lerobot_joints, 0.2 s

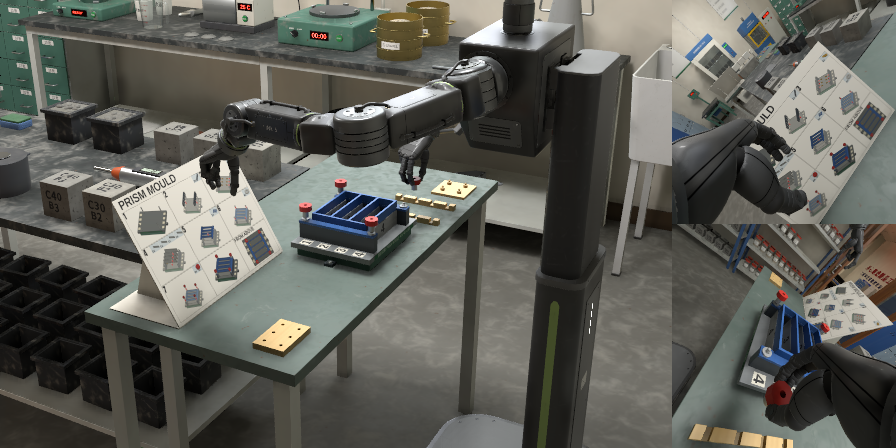R joints 38 70 -72 126 68 -39 -18, 351 -173 932, 0 0 -100, 35 94 0, 24, tips 13 21 105, 20 57 105, 5 59 105, -9 35 47, -18 35 43. L joints 76 79 -82 97 84 -48 4, 533 405 1083, 0 0 -100, -97 26 0, 44, tips 12 -11 104, 20 -68 105, 5 -67 105, -8 -34 56, -18 -33 50. Torso joints 841. Base. Camera -555 1891 1815, 44 -80 -41, -88 -48 -1
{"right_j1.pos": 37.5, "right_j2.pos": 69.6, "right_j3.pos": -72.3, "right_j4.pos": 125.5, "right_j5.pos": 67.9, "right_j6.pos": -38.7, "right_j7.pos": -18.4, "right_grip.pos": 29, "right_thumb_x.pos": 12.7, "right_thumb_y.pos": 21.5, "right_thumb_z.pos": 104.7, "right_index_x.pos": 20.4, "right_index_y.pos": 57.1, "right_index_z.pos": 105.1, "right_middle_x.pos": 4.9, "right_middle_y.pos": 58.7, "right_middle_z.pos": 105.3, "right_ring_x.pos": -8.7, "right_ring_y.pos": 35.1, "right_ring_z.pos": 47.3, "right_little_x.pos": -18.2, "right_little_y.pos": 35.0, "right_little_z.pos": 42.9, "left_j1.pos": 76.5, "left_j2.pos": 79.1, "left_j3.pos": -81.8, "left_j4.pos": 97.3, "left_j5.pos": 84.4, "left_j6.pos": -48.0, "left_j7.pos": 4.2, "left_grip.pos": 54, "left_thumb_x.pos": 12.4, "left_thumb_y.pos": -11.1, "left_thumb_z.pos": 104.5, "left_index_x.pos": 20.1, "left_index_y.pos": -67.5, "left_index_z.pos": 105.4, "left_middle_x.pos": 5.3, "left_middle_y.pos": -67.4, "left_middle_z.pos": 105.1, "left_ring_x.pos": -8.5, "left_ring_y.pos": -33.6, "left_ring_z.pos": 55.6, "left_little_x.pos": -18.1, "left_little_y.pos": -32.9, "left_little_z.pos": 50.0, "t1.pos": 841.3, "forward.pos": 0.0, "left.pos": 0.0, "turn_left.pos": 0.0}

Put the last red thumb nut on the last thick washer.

{"right_j1.pos": 40.6, "right_j2.pos": 59.0, "right_j3.pos": -72.7, "right_j4.pos": 126.6, "right_j5.pos": 64.3, "right_j6.pos": -47.6, "right_j7.pos": -15.5, "right_grip.pos": 11, "right_thumb_x.pos": 13.7, "right_thumb_y.pos": 34.1, "right_thumb_z.pos": 101.6, "right_index_x.pos": 19.2, "right_index_y.pos": 52.1, "right_index_z.pos": 104.4, "right_middle_x.pos": 4.6, "right_middle_y.pos": 53.0, "right_middle_z.pos": 103.6, "right_ring_x.pos": -8.4, "right_ring_y.pos": 34.9, "right_ring_z.pos": 47.4, "right_little_x.pos": -17.7, "right_little_y.pos": 34.2, "right_little_z.pos": 43.5, "left_j1.pos": 76.5, "left_j2.pos": 79.1, "left_j3.pos": -81.8, "left_j4.pos": 97.4, "left_j5.pos": 84.5, "left_j6.pos": -48.0, "left_j7.pos": 4.2, "left_grip.pos": 54, "left_thumb_x.pos": 12.2, "left_thumb_y.pos": -11.2, "left_thumb_z.pos": 104.5, "left_index_x.pos": 20.1, "left_index_y.pos": -67.7, "left_index_z.pos": 105.4, "left_middle_x.pos": 5.3, "left_middle_y.pos": -68.0, "left_middle_z.pos": 105.0, "left_ring_x.pos": -8.6, "left_ring_y.pos": -33.4, "left_ring_z.pos": 55.2, "left_little_x.pos": -17.9, "left_little_y.pos": -32.9, "left_little_z.pos": 50.0, "t1.pos": 841.3, "forward.pos": -0.1, "left.pos": 0.0, "turn_left.pos": 0.0}
